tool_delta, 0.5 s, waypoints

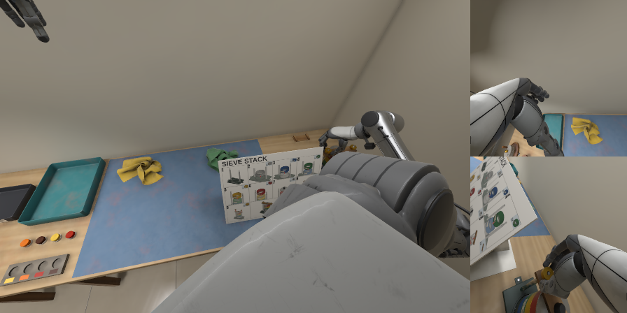R 419 600 508, 1 100 0, -77 1 64, 25, tips 15 29 134, 25 70 135, 7 71 135, -12 72 132. L -397 114 428, 0 100 0, 69 0 -73, 104, tips 9 10 133, 25 -112 135, 6 -113 135, -11 -113 131. Base. Head -43 52. Camera 784, 0 79 62, 100 0 0

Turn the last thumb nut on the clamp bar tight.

R499500499500501472481t502518495i499491498m500496499r500495500 L500499500 B500500500
